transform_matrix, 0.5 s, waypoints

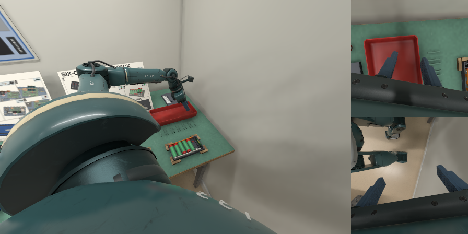R 242 -137 233, -2 18 -98, 99 17 1, 110. L 464 467 76, 38 -25 -89, -54 -84 1, 49. Base. Head 53 42. Camera 79 67 489, 44 59 -67, 80 -60 0
right matrix: -0.169 0.985 -0.023 0.242 0.969 0.171 0.178 -0.137 0.180 0.008 -0.984 0.233; gripper: 0.110
left matrix: 0.748 -0.544 0.381 0.464 -0.481 -0.839 -0.255 0.467 0.458 0.007 -0.889 0.076; gripper: 0.049
base: 0.000 0.000 0.000
head: 0.926 0.738

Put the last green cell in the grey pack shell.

right matrix: -0.169 0.985 -0.023 0.242 0.969 0.171 0.178 -0.137 0.179 0.008 -0.984 0.233
left matrix: 0.786 0.261 0.561 0.507 0.210 -0.965 0.154 0.530 0.582 -0.003 -0.813 0.079
head: 0.924 0.738
